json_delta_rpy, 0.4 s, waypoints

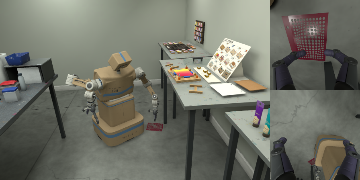R 398 -430 538, -14 0 -99, -98 -12 14, 126, tips 0 -87 138, 0 87 138. L 192 428 66, 11 -8 -99, -68 72 -13, 46, tips 0 32 130, 0 -31 130. Base. Camera 1831 -901 1412, -77 50 -40, 56 83 -6

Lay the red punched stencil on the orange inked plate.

{"right": {"position": {"x": -0.1, "y": 0.0, "z": 0.0}, "thumb": {"thumb_x": 0.0, "thumb_y": -0.6, "thumb_z": 0.2}, "index": {"index_x": 0.0, "index_y": 0.2, "index_z": -0.1}}, "left": {"position": {"x": 7.2, "y": -11.9, "z": -47.0}, "rotation": {"roll": 8.7, "pitch": 9.5, "yaw": 0.7}, "grip": 0.36, "thumb": {"thumb_x": 0.0, "thumb_y": 0.2, "thumb_z": 0.1}, "index": {"index_x": 0.0, "index_y": -0.2, "index_z": 0.1}}, "base": {"forward": -0.1, "left": 0.0, "turn_left": 0.0}}
